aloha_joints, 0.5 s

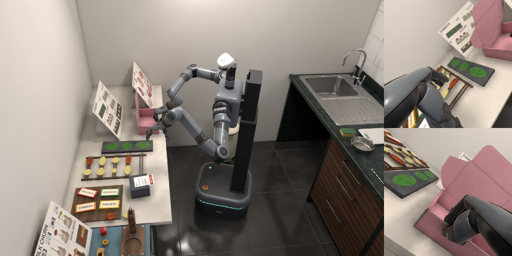R joints 79 41 -76 105 -140 65 -107, 538 80 71, 20 7 -98, 92 33 21, 0, tips 16 38 123, 24 52 125, 6 53 124, -13 53 121. L joints -18 67 45 133 76 -89 22, 420 438 230, 0 0 -100, -100 0 0, 96, tips 17 13 122, 29 -106 123, 6 -107 125, -18 -107 121. Torso joints 530. Base. Camera -74 1877 1475, 15 -78 -61, -98 -21 3
[-0.322, 1.169, 0.792, 2.329, 1.332, -1.558, 0.380, 1.00, 0.017, 0.013, 0.122, 0.029, -0.106, 0.123, 0.006, -0.107, 0.125, -0.018, -0.107, 0.121, 1.386, 0.712, -1.321, 1.837, -2.450, 1.128, -1.862, 0.00, 0.016, 0.038, 0.123, 0.024, 0.052, 0.125, 0.006, 0.053, 0.124, -0.013, 0.053, 0.121, 0.530, 0.000, 0.000, 0.000]

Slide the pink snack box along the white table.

[-0.323, 1.169, 0.793, 2.329, 1.332, -1.558, 0.379, 1.00, 0.017, 0.013, 0.122, 0.029, -0.106, 0.123, 0.006, -0.107, 0.125, -0.018, -0.107, 0.121, 1.402, 0.639, -1.320, 1.806, -2.463, 1.166, -1.836, 0.00, 0.020, 0.062, 0.113, 0.023, 0.037, 0.118, 0.006, 0.048, 0.122, -0.013, 0.051, 0.120, 0.530, 0.000, 0.000, 0.000]
